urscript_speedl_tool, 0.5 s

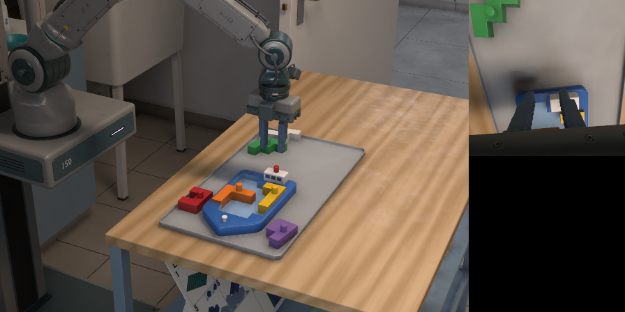R 88 792 1572, 0 100 0, 88 0 -48, 32. Base. Camera 885, 0 46 89, 100 0 0

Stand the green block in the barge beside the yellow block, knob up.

speedl(in_tool([0.193, -0.105, 0.018, 0.00, 0.00, -0.61]), a=5)
rq_move(180)
set_base([0.000, 0.000, 0.000])
